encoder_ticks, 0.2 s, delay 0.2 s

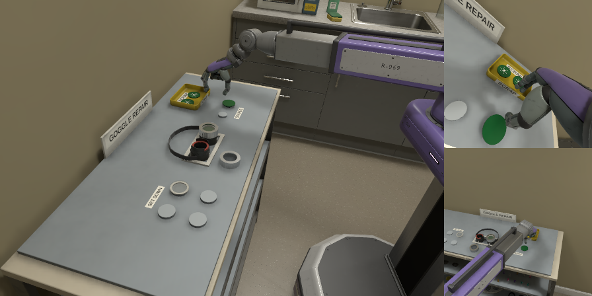R joints 31 85 156 10 -48 -16, 702 -353 903, 0 0 -100, 94 -33 1, 57, tips 15 11 122, 24 83 123, 6 83 122, -8 31 78, -18 32 70. Torso joints 663. Base. Camera 686 752 1467, -2 -80 -60, -100 -2 5
2405,3011,156,2160,1498,1860,57,15,11,122,24,83,123,6,83,122,-8,31,78,-18,32,70,663,0,0,2048

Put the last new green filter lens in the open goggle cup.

2420,3006,110,2198,1489,1794,57,15,11,122,24,84,123,6,84,122,-8,31,78,-18,33,70,663,0,0,2048
